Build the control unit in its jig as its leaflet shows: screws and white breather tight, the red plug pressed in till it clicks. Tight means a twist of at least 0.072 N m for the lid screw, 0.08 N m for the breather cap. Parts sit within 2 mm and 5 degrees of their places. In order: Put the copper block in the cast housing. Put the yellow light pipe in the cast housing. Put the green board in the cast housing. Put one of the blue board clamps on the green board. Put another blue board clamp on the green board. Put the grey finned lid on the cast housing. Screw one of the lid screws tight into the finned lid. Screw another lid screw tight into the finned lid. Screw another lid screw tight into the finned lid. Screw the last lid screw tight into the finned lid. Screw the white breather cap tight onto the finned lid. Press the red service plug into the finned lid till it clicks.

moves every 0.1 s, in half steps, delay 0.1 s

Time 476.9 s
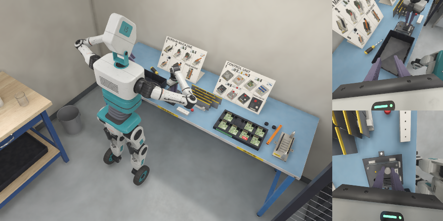C548 R532863621500600499424499435021e556811552 L449815672557582499499500400048e343791685

R500500502502500500515
R500500502502500500508
hold
hold
hold
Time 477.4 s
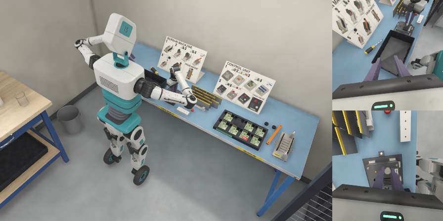C548 R532863621500600500424500435030e556811552 L449815672557582499499500400048e343791685

hold
hold
hold
R500484498500498500500
R505466495500490500500
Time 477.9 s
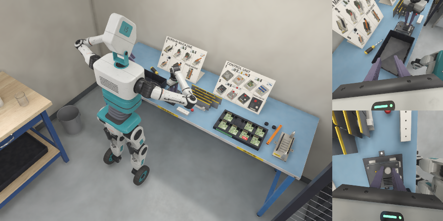C548 R532863622500600500424500435029e556811552 L449815672557582499499500400048e343791685

R524456480500462500500
R543460463498436500500
R553474454500426500500
R555488451500426500518
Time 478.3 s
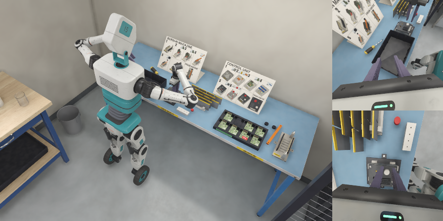C548 R539854616500600500450500413029e558804544 L449815672558582499499500400048e343791685

R555498451498428500500
R557502451500430500500
R557504451500430500500
R557506451500430500500
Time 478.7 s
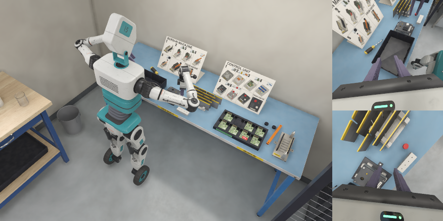C548 R549854606500600500496500400047e557799533 L449815672558582499499500400048e343791685

R555508453500430500500
R555512453500432500500
R553518454500430500500
R550524456500432500500
